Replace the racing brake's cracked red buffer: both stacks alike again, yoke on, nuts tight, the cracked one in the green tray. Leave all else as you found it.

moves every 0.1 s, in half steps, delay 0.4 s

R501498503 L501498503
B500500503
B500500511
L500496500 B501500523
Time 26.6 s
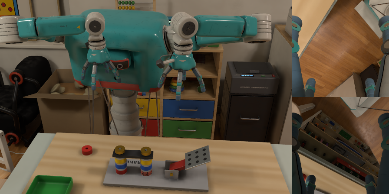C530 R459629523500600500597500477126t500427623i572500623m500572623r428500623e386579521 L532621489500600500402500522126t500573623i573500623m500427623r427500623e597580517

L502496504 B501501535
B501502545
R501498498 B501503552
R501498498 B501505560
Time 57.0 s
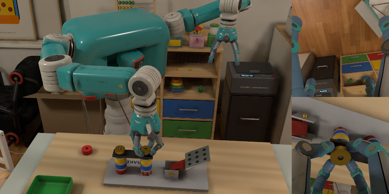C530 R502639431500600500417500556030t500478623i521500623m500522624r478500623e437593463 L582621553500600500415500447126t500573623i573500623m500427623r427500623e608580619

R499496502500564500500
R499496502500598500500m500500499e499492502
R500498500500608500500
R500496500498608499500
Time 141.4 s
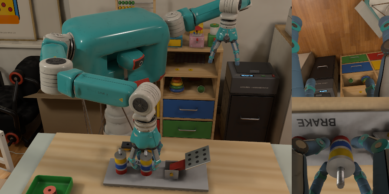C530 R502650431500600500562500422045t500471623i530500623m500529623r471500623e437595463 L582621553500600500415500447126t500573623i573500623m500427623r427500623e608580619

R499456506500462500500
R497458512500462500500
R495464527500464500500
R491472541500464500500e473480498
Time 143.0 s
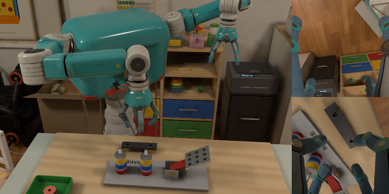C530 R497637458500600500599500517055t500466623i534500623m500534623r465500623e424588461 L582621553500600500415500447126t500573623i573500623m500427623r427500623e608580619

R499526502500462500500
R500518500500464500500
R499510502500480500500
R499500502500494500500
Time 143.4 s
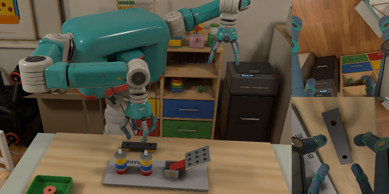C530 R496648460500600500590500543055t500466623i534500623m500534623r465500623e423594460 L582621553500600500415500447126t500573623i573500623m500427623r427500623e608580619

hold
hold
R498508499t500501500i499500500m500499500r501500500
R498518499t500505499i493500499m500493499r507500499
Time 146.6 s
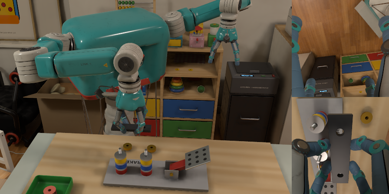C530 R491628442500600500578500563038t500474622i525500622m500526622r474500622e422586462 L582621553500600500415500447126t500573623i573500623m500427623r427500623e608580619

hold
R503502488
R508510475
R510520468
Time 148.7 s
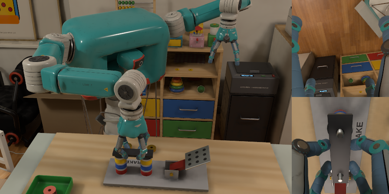C530 R493643432500600500577500564038t500474622i525500622m500526622r474500622e426593461 L582621553500600500415500447126t500573623i573500623m500427623r427500623e608580619

Rt500505498i493500498m500493498r508500498
Rt500499500i499500500m500499500r501500500
Rt500499500i501500500m500501500r499500500
Rt500498500i502500500m500502500r498500500
Rt500497500i503500500m500503500r497500500
Rt500494500i506500500m500506500r494500500
Rt500494500i507500500m500507500r493500500
Ri505500500m500505500r495500500
hold
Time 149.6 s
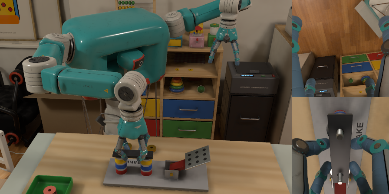C530 R493643432500600500577500564042t500472623i527500623m500528623r472500623e426594461 L582621553500600500415500447126t500573623i573500623m500427623r427500623e608580619

hold
hold
R500496500
R499486502
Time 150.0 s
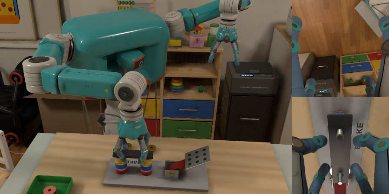C530 R493643432500600500577500564056t500465623i534500623m500534623r466500623e426594461 L582621553500600500415500447126t500573623i573500623m500427623r427500623e608580619

R499472502500498500500
R500458504500488500500t500504500i496500500m500496500r505500500
R502448508500474500500
R511448525500466500500t500504500i496500500m500496500
R524458549500464500500t500500501i499500500m500499500r501500500
R534476572500462500500t500504500i494500499m500494499r506500499
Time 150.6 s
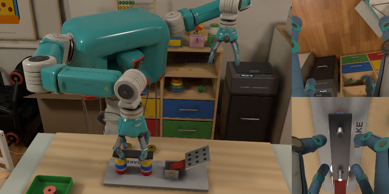C530 R493641432500600500577500564056t500465623i535500623m500535623r465500623e426592461 L582621553500600500415500447126t500573623i573500623m500427623r427500623e608580619

R539490582500462500500t500502500i498500500m500498500r502500500e515488507
R538510581500462500500t500504499i495500499m500495499r505500499
R534534575500462500500t500501500i501500500m500501500r499500500
R527556556501462498500i501500501m500501501r499500501
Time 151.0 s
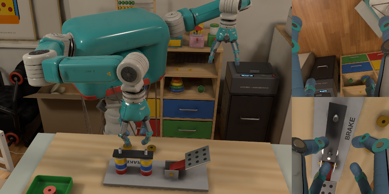C530 R496631437500600500560500580049t500469623i531500623m500531623r470500623e428588462 L582621553500600500415500447126t500573623i573500623m500427623r427500623e608580619

R515572533501464498500t500499501r498500501
R506572518500464500500
R500560507500462500500
R499546502500462500500
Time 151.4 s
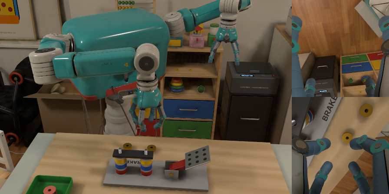C530 R504634454500600500534501594042t500472623i527500622m500527622r473500622e432588463 L582621553500600500415500447126t500573623i573500623m500427623r427500623e608580619

R497538501500464500500
R500526500500472500500
hold
hold
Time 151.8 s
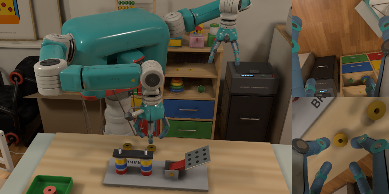C530 R506649459500600500506500600044t500471624i529500623m500529623r471500623e434597462 L582621553500600500415500447126t500573623i573500623m500427623r427500623e608580619

R499496502500500500500
hold
hold
R499508502500490500500t500503499i497500499m500497499r503500499
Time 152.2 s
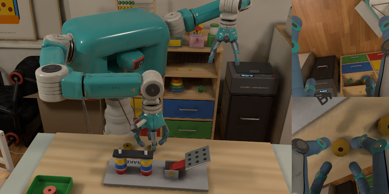C530 R506656459500600500486500599044t500471624i529500623m500529623r471500623e434601461 L582621553500600500415500447126t500573623i573500623m500427623r427500623e608580619

R499518502500478500500t500508497i489500496m500489496r511500496
R499522502500474500500t500503499i496500499m500496499r504500499e500508500
R499518502500476500500t500506498i491500497m500491497r509500497e497504501
R498510503500486500500t500502501i499500502m500499502r500500502
R499504502r501500502
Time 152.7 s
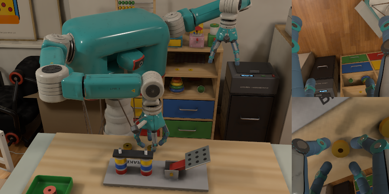C530 R506657459500600500480500598042t500473623i528500623m500528623r473500623e434601461 L582621553500600500415500447126t500573623i573500623m500427623r427500623e608580619

Rt500501502i505500502m500499502r495500502
Rt500503501m500497501
Rt500504500m500495500
Rm500495500
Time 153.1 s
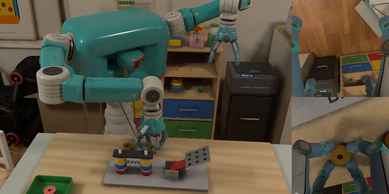C530 R506661459499600500467500594029t500478622i521500622m500521622r479500622e434602462 L582621553500600500415500447126t500573623i573500623m500427623r427500623e608579619

Rt500506497i491500497m500492496r509500497
Rt500511494i482500493m500484491r518500493
Rt500516491i477500489m500477486r523500489
Rt500515492i482500491r517500491
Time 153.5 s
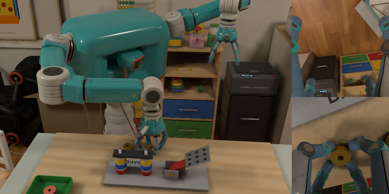C530 R506661459499600500467500594026t500480624i525500623m500520624r475500623e434603462 L582621553500600500415500447126t500573623i573500623m500427623r427500623e608580619

R499494502m500479488r516500492
R499480502498494499500
R498462499498488499500
R497440489500482500500
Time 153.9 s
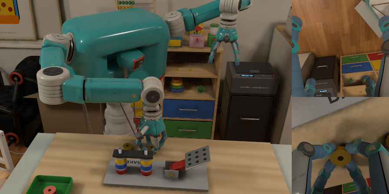C530 R506661459499600500467500594023t500482622i519500621m500518622r482500621e434603462 L582621553500600500415500447126t500573623i573500623m500427623r427500623e608580619

R496422476502478501500
R493414458500476500500
R490418443500474500500
R489428430500474500500
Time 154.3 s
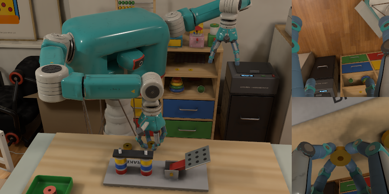C530 R506656459500600500461500592023t500482622i519500621m500518622r482500621e433601461 L582621553500600500415500447126t500573623i573500623m500427623r427500623e608580619

R487436425500474500500
R488450427500474500500
R491464438500474500500
R494486456498474499500
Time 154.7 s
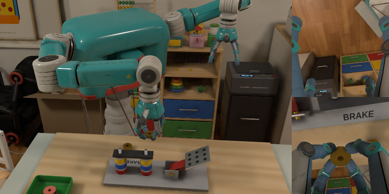C530 R505638448500600500444500583023t500482622i519500621m500518622r482500621e433593462 L582621553500600500415500447126t500573623i573500623m500427623r427500623e608580619

R496504476498476499500
R496506491500486500500
hold
hold
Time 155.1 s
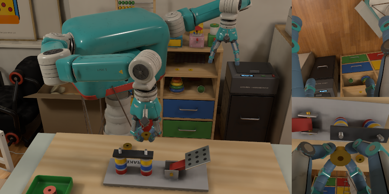C530 R502629433500600500429500571023t500482622i519500621m500518622r482500621e437589464 L582621553500600500415500447126t500573623i573500623m500427623r427500623e608580619

R499508502
R499520502
R499526502
R501522503e494504499
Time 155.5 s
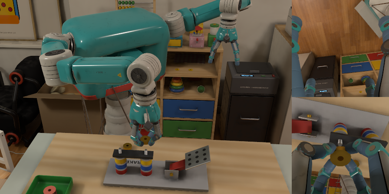C530 R502631431500600501423500564023t500482622i519500621m500518622r482500621e439590464 L582621553500600500415500447126t500573623i573500623m500427623r427500623e608580619

R499518502e497506498
R499512502e497510498
R499512502e498506499
R499508502e498500499
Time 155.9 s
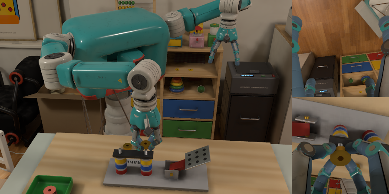C530 R502636431500600500423500564023t500482622i519500621m500518622r482500621e438592463 L582621553500600500415500447126t500573623i573500623m500427623r427500623e608580619

Re498502499
hold
R499498502500498500500
hold
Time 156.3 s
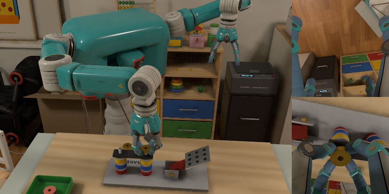C530 R502639431500600500423500564023t500482622i519500621m500518622r482500621e437593463 L582621553500600500415500447126t500573623i573500623m500427623r427500623e608580619

hold
R500500500500546500500
R499500502500592500500
R499498502500606500500
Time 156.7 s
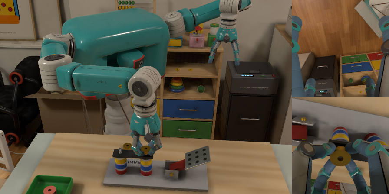C530 R502639431500600500423500564023t500482622i518500621m500518622r482500621e437593463 L582621553500600500415500447126t500573623i573500623m500427623r427500623e608580619

R499500502500608500500
R499500502500608500500e500496500
R499498502500608500500
R499498502500608500500
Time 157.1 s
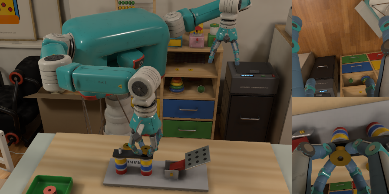C530 R502639431500600500457500590022t500482622i518500621m500518622r482500621e437593463 L582621553500600500415500447126t500573623i573500623m500427623r427500623e608580619

R499500502500608500500
R499500502500608500500e500496500
R499498502500608500500
R499498502500608500500
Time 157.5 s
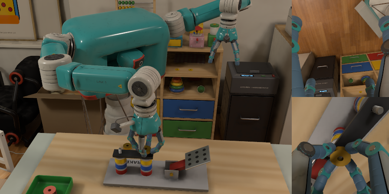C530 R502640431500600500537500593022t500482622i518500621m500518622r482500621e437593463 L582621553500600500415500447126t500573623i573500623m500427623r427500623e608580619

R499500502500608500500
R499500502500606500500e503496499
R499498502500608500500
R499498502500608500500
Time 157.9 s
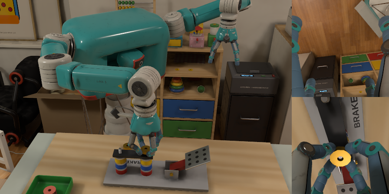C530 R502640431500600500593500536022t500482622i518500621m500518622r482500621e437592463 L582621553500600500415500447126t500573623i573500623m500427623r427500623e608580619

R499498502500608500500
R499500502500606500500e502492501
R499500502500606500500
R499498502500608500500
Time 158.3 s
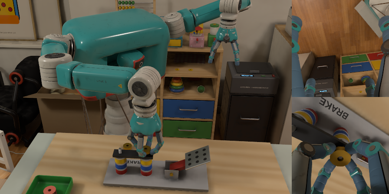C530 R502640431500600500590500457022t500482622i518500621m500518622r482500621e437592463 L582621553500600500415500447126t500573623i573500623m500427623r427500623e608580619

R499498502500608500500
R499498502500608500500
R499498502500608500500e498494499
R499500502500608500500
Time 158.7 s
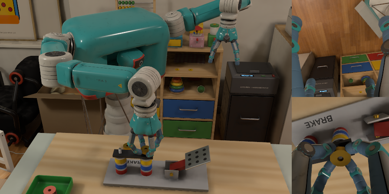C530 R502640431500600500531500405022t500482622i518500621m500518622r482500621e437591463 L582621553500600500415500447126t500573623i573500623m500427623r427500623e608579619

R499500502500608500500
R499498502500608500500e499492502 Le500500500
R499500502499608502500t500511495i487500494m500484492r513500494
R500500500499608502500t500504499i495500499m500494498r504500499
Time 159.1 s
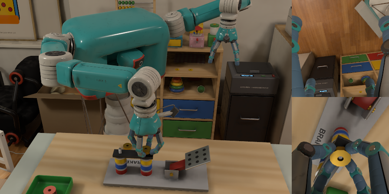C530 R502640431500600500452500412022t500482622i518500621m500518622r482500621e437590463 L582621553500600500415500447126t500573623i573500623m500427623r427500623e608580619

R500498500500600500500t500499500i501500500m500501500r499500500
R499500502498562499500t500498500i502500500m500502500r498500500
R499500502498522499500t500497500i503500500m500503500r497500500
R499498502500504500500t500496500i504500500m500504500r496500500
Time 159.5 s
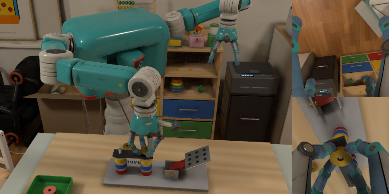C530 R502640431500600500403500476023t500482622i518500621m500518622r482500621e437589464 L582621553500600500415500447126t500573623i573500623m500427623r427500623e608580619

Rt500495500i506500501m500506500r494500501
Rt500495500i504500501
Ri503500501m500504500r497500501
R499496502500474500500i502500501r498500501
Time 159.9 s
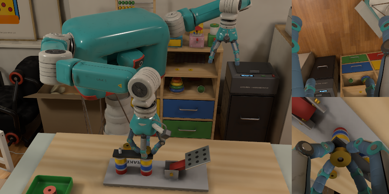C530 R502640431500600500401500514029t500479623i521500621m500521623r479500621e437589464 L582621553500600500415500447126t500573623i573500623m500427623r427500623e608580619

R499496502500430500500e502496501
R500496500500402500500r499500501
R500494500500394500500
R499498502500390500500
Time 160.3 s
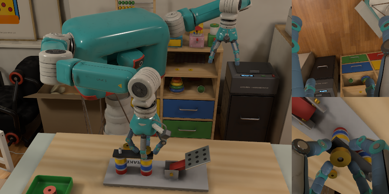C530 R502640431500600500401500511039t500473623i526500622m500526623r474500622e437589464 L582621553500600500415500447126t500573623i573500623m500427623r427500623e608580619

R499498502500390500500
R499496502500390500500e498502499
R499496502500390500500
R499496502500390500500
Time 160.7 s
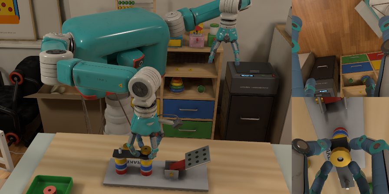C530 R502640431500600500418500442040t500473623i527500623m500527623r473500623e437589464 L582621553500600500415500447126t500573623i573500623m500427623r427500623e608579619

R499498502500390500500
R499496502500390500500e501502498
R499496502500392500500
R499496502500392500500
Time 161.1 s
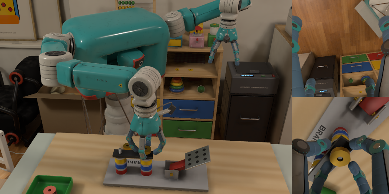C530 R502640431500600500488500401040t500473623i527500623m500527623r473500623e437590463 L582621553500600500415500447126t500573623i573500623m500427623r427500623e608580619

R499496502502390501500e502502501
R499496502502390501500
R500496500500390500500
R499496502500390500500e500502500
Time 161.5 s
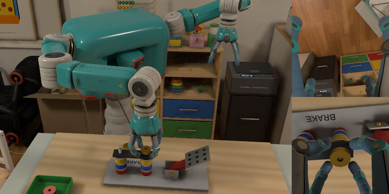C530 R502640431500600500565500424040t500473623i527500623m500527623r473500623e437591463 L582621553500600500415500447126t500573623i573500623m500427623r427500623e608580619

R499496502500390500500
R499496502500392500500
R497498501500392500500e498500499
R499498502500390500500
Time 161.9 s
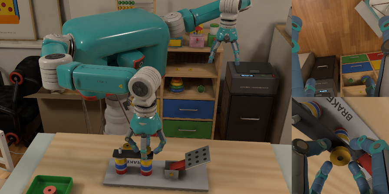C530 R502640431500600500600500498040t500473623i527500623m500527623r473500623e437592463 L582621553500600500415500447126t500573623i573500623m500427623r427500623e608580619

R499496502500390500500
R499498502500392500500
R500496500501390498500e500496500
R499496502500390500500t500504500i496500500m500496500r505500500
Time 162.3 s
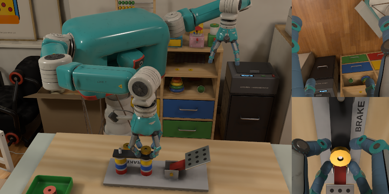C530 R502639431500600500569500572040t500473623i527500623m500527623r473500623e437593463 L582621553500600500415500447126t500573623i573500623m500427623r427500623e608580619

R499494502500392500500
R499496502500392500500t500504500i495500500r506500500
R499496502500390500500t500504500i495500500m500496500r506500499
R499496502500414500500t500504500i495500500m500496500r506500499
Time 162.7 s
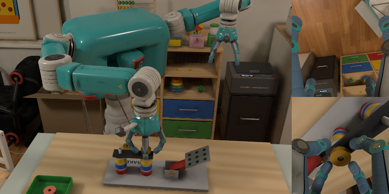C530 R502639431500600500493500600040t500473623i527500623m500527623r473500623e437593463 L582621553500600500415500447126t500573623i573500623m500427623r427500623e608580619

R499496502500460500500t500504500i495500500m500496500r505500500
R499498502500490500500t500500501i500500499m500496500r499500500
Rt500503499i495500498m500496499r505500498
Rt500509496i486500494m500488495r514500493
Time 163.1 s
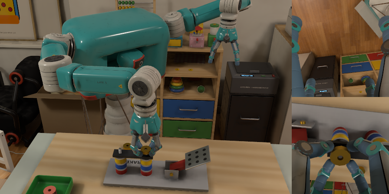C530 R502639431500600500423500564030t500479623i521500623m500522623r480500623e437594463 L582621553500600500415500447126t500573623i573500623m500427623r427500623e608580619

Rt500514493i479500490m500481490r521500489
R499498502500508500500
R497496501500546500500e497494501
R497496501500588500500m500483491
R499496502500606500500
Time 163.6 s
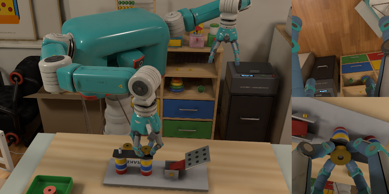C530 R502639431500600500417500556026t500480623i520500623m500520623r481500623e437594463 L582621553500600500415500447126t500573623i573500623m500427623r427500623e608580619

R499496502498610499500i480500490m500483491r520500490
R499496502498610499500e498494499
R499496502500610500500t500510495i485500493m500487494r515500493
R499496502500610500500
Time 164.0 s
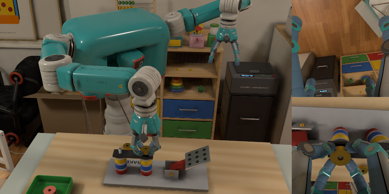C530 R502639431500600500441500581024t500481623i519500623m500519622r482500623e437593463 L582621553500600500415500447126t500573623i573500623m500427623r427500623e608580619

R499496502500610500500
R499496502500608500500e502494501
R499496502500610500500
R499496502500610500500
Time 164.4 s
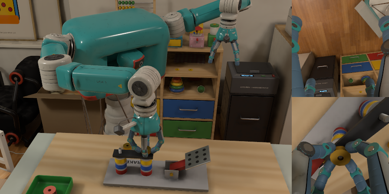C530 R502639431500600500520500598024t500481623i519500623m500519622r482500623e437593463 L582621553500600500415500447126t500573623i573500623m500427623r427500623e608580619

R499496502500610500500
R499496502500610500500e500494500
R499496502500608500500
R499496502500610500500
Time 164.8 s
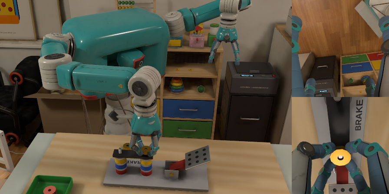C530 R502639431500600500586500551024t500481622i519500623m500519622r482500623e437592463 L582621553500600500415500447126t500573623i573500623m500427623r427500623e608580619

R499496502500610500500e500492500
R499496502500610500500
R499496502500610500500
R499496502500608500500
